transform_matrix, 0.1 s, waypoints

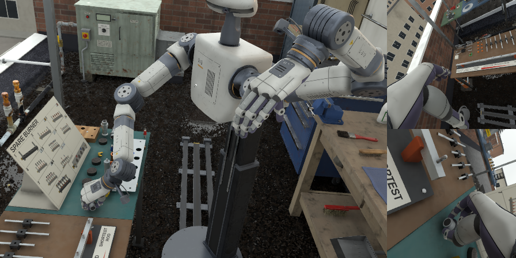R 580 12 877, -2 -35 -94, 100 -5 0, 11, tips 15 27 124, 15 63 125, 7 43 71, -10 40 63, -21 39 57. L 348 535 1495, 0 0 -100, -100 0 0, 96, tips 15 12 123, 21 -106 124, 4 -106 125, -13 -107 122, -28 -104 102. Base. Camera 799 984 1832, -47 -72 -52, -87 49 10
right matrix: 0.043 0.999 -0.020 0.580 0.937 -0.047 -0.346 0.012 -0.346 -0.004 -0.938 0.877; gripper: 0.011; thumb: 0.015 0.027 0.124; index: 0.015 0.063 0.125; middle: 0.007 0.043 0.071; ring: -0.010 0.040 0.063; little: -0.021 0.039 0.057
left matrix: 0.000 -1.000 0.000 0.348 -1.000 0.000 0.000 0.535 0.000 0.000 -1.000 1.495; gripper: 0.096; thumb: 0.015 0.012 0.123; index: 0.021 -0.106 0.124; middle: 0.004 -0.106 0.125; ring: -0.013 -0.107 0.122; little: -0.028 -0.104 0.102
base: 0.000 0.000 0.000

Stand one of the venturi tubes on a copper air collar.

right matrix: 0.043 0.999 -0.020 0.580 0.937 -0.048 -0.346 0.008 -0.347 -0.004 -0.938 0.887; gripper: 0.000; thumb: 0.016 0.034 0.123; index: 0.016 0.056 0.124; middle: 0.007 0.043 0.068; ring: -0.010 0.040 0.061; little: -0.021 0.039 0.055
left matrix: 0.000 -1.000 0.000 0.348 -1.000 0.000 0.000 0.534 0.000 0.000 -1.000 1.495
